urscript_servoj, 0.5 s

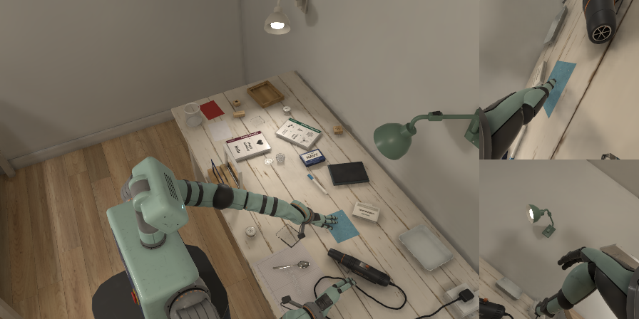R joints -4 58 -6 138 0 -47 86, 459 -296 272, 76 13 -64, 65 -6 76, 73, tips 13 -3 104, 18 82 105, 3 82 106. L joints 62 7 -51 37 33 -55 48, 643 59 3, 6 22 -97, -97 26 0, 24, tips 46 -88 62, 23 -121 81, 4 -128 86. Torso joints 270. Base. Camera -5 -670 1462, 28 61 -74, 88 -48 -6
servoj([-0.0679, 1.0132, -0.0991, 2.4020, -0.0035, -0.8232, 1.5001]) # right
rq_move(25) # right
set_thumb([0.013, -0.003, 0.104]) # right
set_index([0.018, 0.082, 0.105]) # right
set_middle([0.003, 0.082, 0.106]) # right
servoj([1.0764, 0.1234, -0.8985, 0.6453, 0.5693, -0.9618, 0.8413]) # left
rq_move(178) # left
set_thumb([0.046, -0.088, 0.062]) # left
set_index([0.023, -0.121, 0.081]) # left
set_middle([0.004, -0.128, 0.086]) # left
set_torso([0.270])
set_base([0.000, 0.000, 0.0000])

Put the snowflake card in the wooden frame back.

servoj([-0.0684, 1.0132, -0.0988, 2.4010, -0.0039, -0.8223, 1.5003]) # right
rq_move(24) # right
set_thumb([0.012, -0.003, 0.105]) # right
servoj([1.0980, 0.0742, -0.9119, 0.5139, 0.5559, -0.8658, 0.8045]) # left
rq_move(177) # left
set_thumb([0.048, -0.087, 0.062]) # left
set_index([0.023, -0.121, 0.082]) # left
set_middle([0.004, -0.129, 0.086]) # left
set_base([0.000, 0.000, 0.0003])
